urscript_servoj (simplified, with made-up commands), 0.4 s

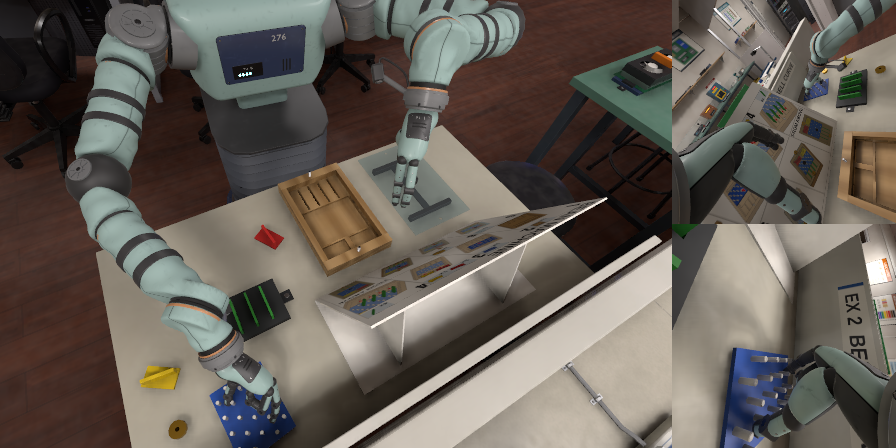R joints 79 41 -57 56 72 -47 -15, 774 -208 20, 42 -33 -84, 62 78 0, 45, tips 13 0 105, 13 78 105, 5 37 55. L joints 94 67 -54 111 105 -89 65, 552 129 222, 0 0 -100, -88 48 0, 81, tips 13 10 103, 18 -89 104, 3 -90 105. Torso joints 149. Base. Camera 868 -126 653, -51 23 -83, 35 93 4
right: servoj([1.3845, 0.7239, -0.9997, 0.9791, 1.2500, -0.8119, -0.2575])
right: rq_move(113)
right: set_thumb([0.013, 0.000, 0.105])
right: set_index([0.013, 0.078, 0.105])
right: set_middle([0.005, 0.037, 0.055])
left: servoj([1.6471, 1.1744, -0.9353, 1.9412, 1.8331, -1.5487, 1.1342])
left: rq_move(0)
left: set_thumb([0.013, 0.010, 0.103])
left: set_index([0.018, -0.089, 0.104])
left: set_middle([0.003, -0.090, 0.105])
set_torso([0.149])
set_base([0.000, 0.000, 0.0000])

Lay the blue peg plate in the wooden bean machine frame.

right: servoj([1.4040, 0.7464, -0.9900, 1.0130, 1.2682, -0.8569, -0.2348])
right: rq_move(159)
right: set_thumb([0.013, 0.013, 0.105])
right: set_index([0.014, 0.064, 0.106])
right: set_middle([0.005, 0.037, 0.054])
left: servoj([1.6474, 1.1748, -0.9354, 1.9426, 1.8325, -1.5491, 1.1351])
left: set_middle([0.003, -0.089, 0.105])
set_base([0.000, 0.000, 0.0003])
